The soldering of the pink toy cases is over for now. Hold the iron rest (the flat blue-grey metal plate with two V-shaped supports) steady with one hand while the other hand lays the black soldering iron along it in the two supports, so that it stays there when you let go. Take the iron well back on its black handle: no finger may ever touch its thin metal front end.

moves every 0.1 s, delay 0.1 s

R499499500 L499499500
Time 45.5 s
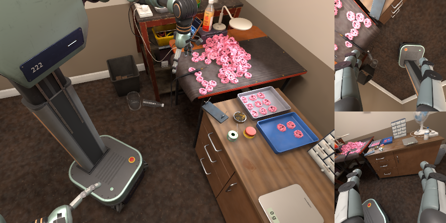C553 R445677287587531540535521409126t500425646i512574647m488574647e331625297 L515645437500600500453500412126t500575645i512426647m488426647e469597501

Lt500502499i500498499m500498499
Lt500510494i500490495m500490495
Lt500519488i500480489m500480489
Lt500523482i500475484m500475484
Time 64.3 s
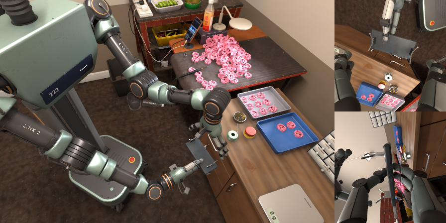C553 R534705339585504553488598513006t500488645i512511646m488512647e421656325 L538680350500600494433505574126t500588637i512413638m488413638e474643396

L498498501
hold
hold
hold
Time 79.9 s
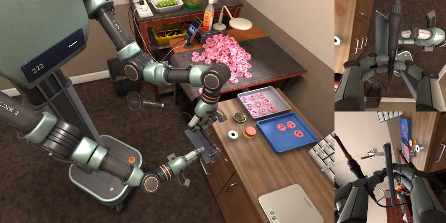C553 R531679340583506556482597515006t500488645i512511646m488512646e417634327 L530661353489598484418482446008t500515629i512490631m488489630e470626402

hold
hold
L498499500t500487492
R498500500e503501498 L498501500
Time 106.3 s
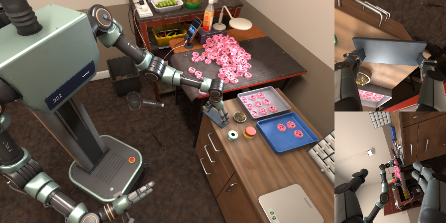C553 R481703312583506556482597516100t500441646i512558646m488558647e366678318 L569730426519598509438505578126t500576644i512426646m488426646e482660440

hold
R505500503t500510500i500491500m500492500 L498494500
R512502506499500500500t500513500i500487500m500488500 L497487499
R519503510t500512500i500487500m500488500 L490480497
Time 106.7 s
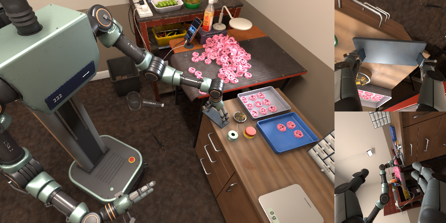C553 R482703313583506556482597516092t500445646i512554646m488554647e367678318 L568729425519598509438504578126t500576645i512426646m488427646e481660441

R523503512499500500500t500507500i500488500m500488500 L481476492
R526503513499501500500i500488500m500488500 L474474482500501500500
R527504513498501500500t500503500i500488500m500488500 L473476472500501501500
R529505513t500506500i500488500m500488500 L476481461501501502500
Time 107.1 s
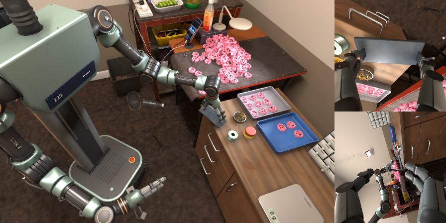C553 R493705318583507555482597514068t500454646i512539646m488540647e376679322 L560720420519598509438505579126t500576645i512427646m488427646e476665443

R529505512498500500500t500508500i500488500m500488500 L482486454501502503500
R529505513t500511500i500488500m500488500 L484488451501502504500
R528504513498500500500t500512500i500495500m500495500 L485488453502502504500
R528503514t500512500i500495500m500495500 L484488452502502503500
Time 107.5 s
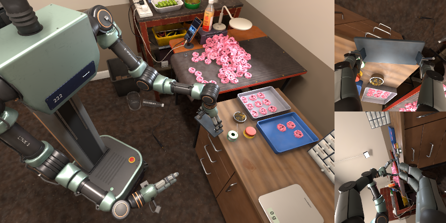C553 R506708324583508555483598512046t500463646i512526646m488526647e389678326 L553715400514598511440500580126t500576645i512427646m488427646e472667430

R527504514498501500500t500512500m500497500 L484488453501502503500
R527504513t500505499i500494499m500493499 L483488451501502503500
R524504511t500503500i500499500m500498500 L484488453501502503500
R520502510499500500500t500506498i500496499m500496499 L483488451501503503500
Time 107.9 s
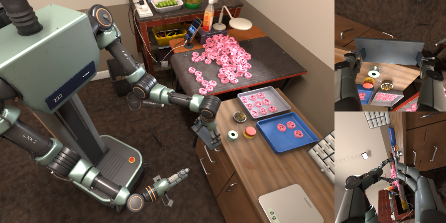C553 R518710330583509555483598510029t500475645i512521646m488521646e401675328 L546711380510599513443495582126t500576645i512427646m488427646e471663413

R514502507t500512497i500493498m500493498 L484488452501503503500
R508500505499500500500t500501500i500501500m500501500 L483488452501502503500
Ri500503501 L484488453501502503500
L486490460501502503500
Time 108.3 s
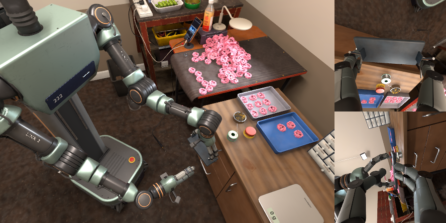C553 R524711333583509554483598509023t500479645i512519646m488519646e408672327 L539707356505599515446490584126t500576645i512427646m488427646e472652395

L488491468
L492494482500501501500t500471507i500522505m500525506
hold
hold
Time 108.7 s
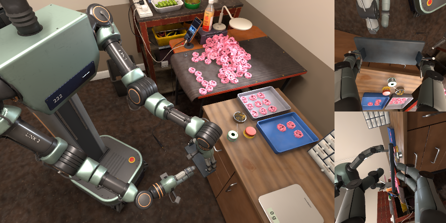C553 R524711332583509554483598509027t500477645i512522646m488521646e408672328 L536705347503599516448488585126t500576645i512427646m488427646e473647390

hold
hold
hold
hold
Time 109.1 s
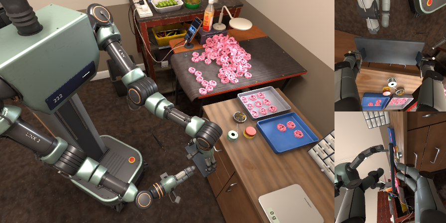C553 R524711332583509554483598509028t500477645i512522646m488522646e408672328 L536705347503599515448489585126t500576645i512427646m488427646e473647390

R498498501
hold
hold
hold
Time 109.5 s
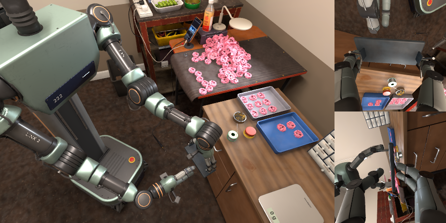C553 R524711332583509554483598509028t500477645i512522646m488522646e408672328 L536705347503599515448489585126t500576645i512427646m488427646e473647390

R505500504t500501500i500499500m500499500
R511502508501501499500t500507498i500495499m500495499
R515502510501501498500t500502500i500498500m500499500
R515503511t500508498i500494499m500494499
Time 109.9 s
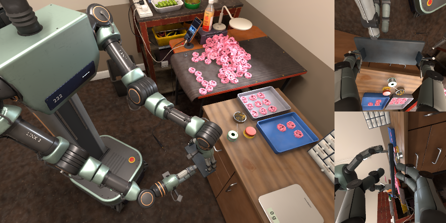C553 R528712335584508554485598510021t500481644i512519646m488519646e413669327 L536705347503599515448489585126t500576645i512427646m488427646e473647390

R515502511501501499500t500500501i500499500m500499500
R513502510501501499500t500505499i500495499m500495499
R507500506t500497502i500502501m500502501
Rt500497501 Li500521505m500526506
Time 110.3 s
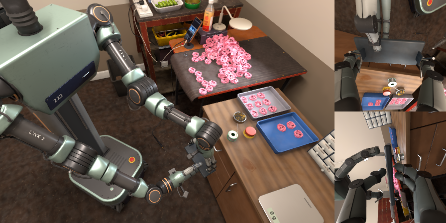C553 R534714339585506553486598512016t500484644i512516646m488516646e421664325 L536705347503599515448489585126t500576645i512427646m488427646e473647390

hold
R498498500
hold
hold
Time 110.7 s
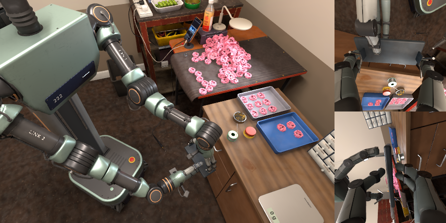C553 R534714339585506553486598511022t500480645i512519647m488519647e422663325 L536705347503599515448489585126t500576645i512427646m488427646e473647390

hold
hold
hold
R497497501
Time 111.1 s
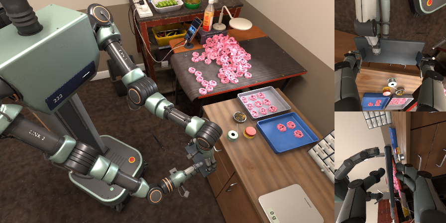C553 R534714339584506553486598512022t500480645i512519647m488519647e422663324 L536705347503599515448489585126t500576645i512427646m488427646e473647390

hold
hold
hold
R499498501t500504500i500495500m500496500
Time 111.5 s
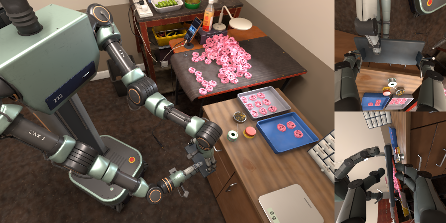C553 R534713339584506553486598511022t500480645i512519647m488519647e421663325 L536705347503599515448489585126t500576645i512427646m488427646e473647390

Rt500505500m500495500
Rt500505500i500494500m500495500
Rt500505500i500494500m500495500
Rt500505500i500494500m500495500
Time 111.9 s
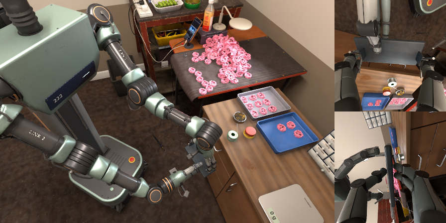C553 R534713339584506553486598512012t500485645i512514647m488514647e422663325 L536705347503599515448489585126t500576645i512427646m488427646e473647390

Rt500505500i500494500m500495500
Rt500504498i500496498m500497498 Li500520505m500527506
Rt500513494i500490495m500490496
Rt500521488i500483491m500484492
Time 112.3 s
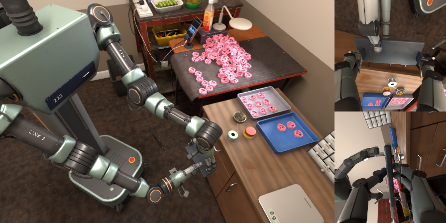C553 R534714339584506553486598512009t500486646i512512647m488512647e422663325 L536705347503599515448489585126t500576645i512427646m488427646e473647390

Rt500523488i500482491m500483492
Ri500482491m500483492
hold
Ri500482492
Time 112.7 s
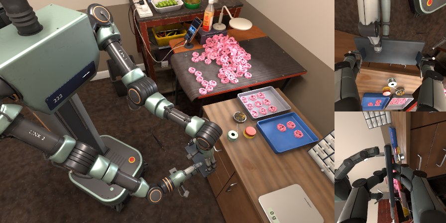C553 R534714339584506553486598511006t500488645i512511646m488511646e422663325 L536705347503599515448489585126t500576645i512427646m488427646e473647390

hold
hold
L499499501t500486505i500510503m500514504
Lt500501500i500500501m500500501
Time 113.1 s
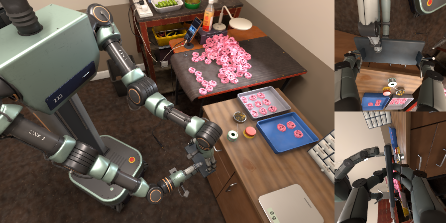C553 R534714339584506553486598511006t500488645i512511646m488511646e422663325 L536705347503599515448489585126t500576645i512427646m488427646e473647390

L499498501t500501500i500498500m500498500
Lt500502499i500497499m500497500
Lt500502498i500497498m500497499
Lt500507496i500493496m500493496
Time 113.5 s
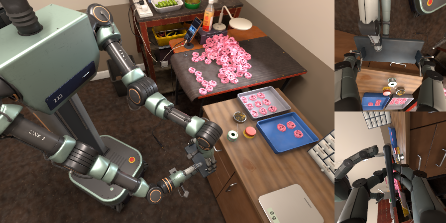C553 R534714339584506553485598511006t500488645i512511646m488512646e422663325 L536705347503599515448489585126t500578644i512425646m488424646e473647390

Lt500510493i500488493m500489493
Li500490494
Lt500505497
hold
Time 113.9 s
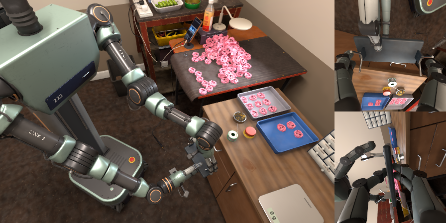C553 R534714339584506553486598511006t500488645i512511646m488512646e422663325 L536705347503599515448489585126t500588637i512414639m488414639e473647390

hold
Lt500499500
hold
hold
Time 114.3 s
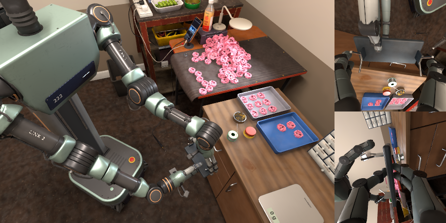C553 R534714339584506553486598511006t500488645i512511646m488512646e422663325 L536705347503599515448489585126t500588638i512413639m488413639e473647390

hold
hold
L500492500
L501481498
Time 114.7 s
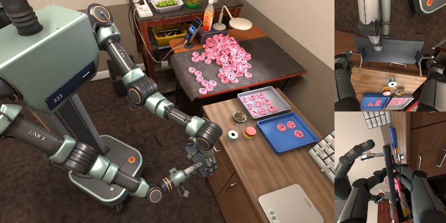C553 R534714339584506553486598511006t500488645i512511646m488512646e422663325 L536705347503599515448489585126t500588637i512413639m488413639e473647390

L502471498499499500500
L503466499497497501500
L504470503494495501500
L502480507490492501500
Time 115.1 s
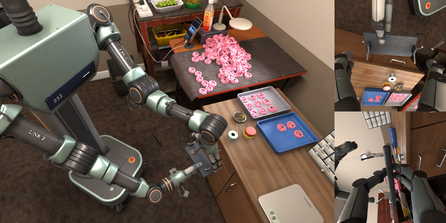C553 R534714339584506553486598511006t500488645i512511646m488512646e422663325 L538693346502599512446491583126t500588637i512413639m488413639e474644389

L500488510487490502500
L501489510487489502500
L500491508490491502500
hold
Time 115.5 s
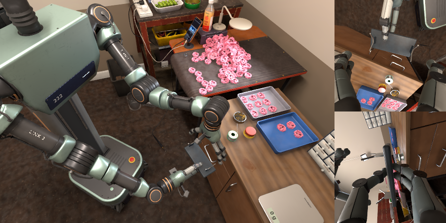C553 R534714339584506553486598511006t500488645i512511646m488512646e422663325 L539687350500600494434504575126t500588637i512413639m488413639e475650395

L499498501
hold
hold
L499499501499500500500i500501500m500501500
